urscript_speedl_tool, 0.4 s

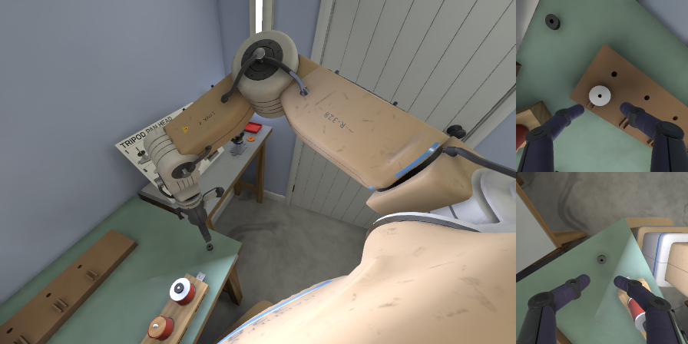R -163 484 258, 0 100 0, 56 0 -83, 32, tips 0 -24 146, 0 24 147. L -605 522 -47, 0 100 0, -25 0 97, 48, tips 0 33 146, 0 -32 146. Base. Camera 610, 0 69 73, 100 0 0

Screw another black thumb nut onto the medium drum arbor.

speedl(in_tool([-0.004, -0.001, 0.059, 0.00, 0.00, 0.00]), a=5) # right
rq_move(190) # right
set_thumb([0.000, 0.000, 0.000]) # right
set_index([0.000, 0.000, 0.000]) # right
speedl(in_tool([0.000, -0.006, 0.044, 0.00, 0.00, 0.00]), a=5) # left
rq_move(158) # left
set_thumb([0.000, 0.000, 0.000]) # left
set_index([0.000, 0.000, 0.000]) # left
set_base([0.000, 0.000, 0.002])
